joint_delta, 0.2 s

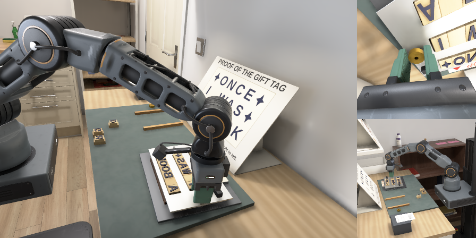R joints 37 48 66 0 66 163, 519 -350 57, 0 0 -100, 34 94 0, 27. Torso joints 458. Base. Camera 303 -653 421, 38 81 -45, 92 -39 8

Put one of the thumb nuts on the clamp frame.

R498503500495499509515 B500500500
